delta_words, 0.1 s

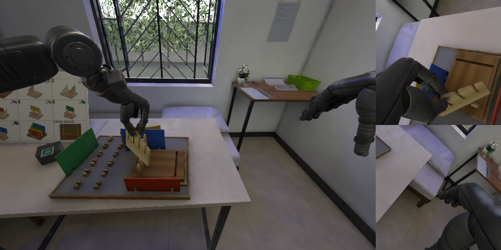R 294 157 241, 0 100 0, -12 0 99, 96, tips 15 -12 123, 21 106 124, 4 106 125, -13 107 122, -28 104 102. L -142 240 336, -12 99 -7, -62 -13 -77, 1, tips 15 -37 124, 24 -53 126, 6 -54 125, -10 -43 56, -22 -42 51. Base. Camera 433, 2 54 84, 100 -3 0

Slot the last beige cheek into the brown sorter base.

R away 1 L right 49 up 10 away 14 tipnear 1 cw 9 tipleft 2 close 1t501485495i497509496m500507497r500500500l501501500 B500500500
